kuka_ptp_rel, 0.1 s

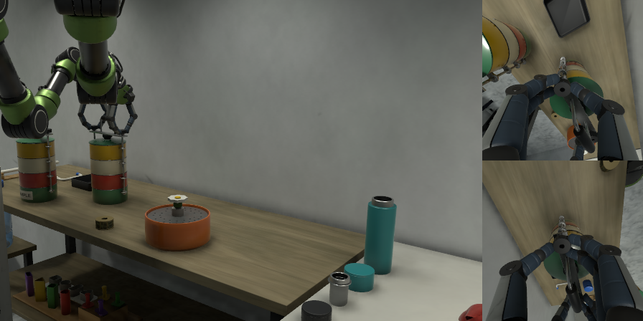R joints -50 51 54 -33 -83 -124, 568 278 1065, -1 0 -100, -99 13 1, 17, tips 0 -21 145, 12 16 147, -12 11 146. L joints 29 24 102 35 -101 134, 567 425 1065, -1 0 -100, 85 -52 -1, 17, tips 0 19 145, 12 -13 145, -12 -18 146. Torso joints 705. Base. Camera -538 -1051 1322, 79 58 -21, 60 -80 2

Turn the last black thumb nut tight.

R: PTP_REL {A1 -0.08, A2 0.53, A3 -1.05, A4 -0.45, A5 -0.92, A6 2.13}
R: GRIP(2.2)
L: PTP_REL {A1 -0.04, A2 0.48, A3 -0.71, A4 0.46, A5 -1.02, A6 -1.08}
L: GRIP(2.4)
L: SET_thumb({thumb_x 0.0, thumb_y -1.8, thumb_z -0.9})
